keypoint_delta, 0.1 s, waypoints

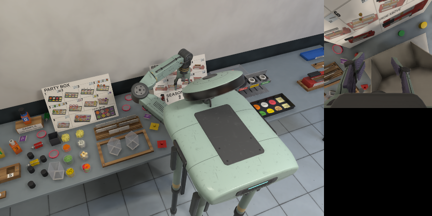R 137 1127 1271, -1 100 1, 100 1 -9, 70. Base. Camera 2107, 0 72 69, 100 0 0

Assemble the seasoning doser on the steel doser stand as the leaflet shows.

R499500500501500500501500500 B500522500
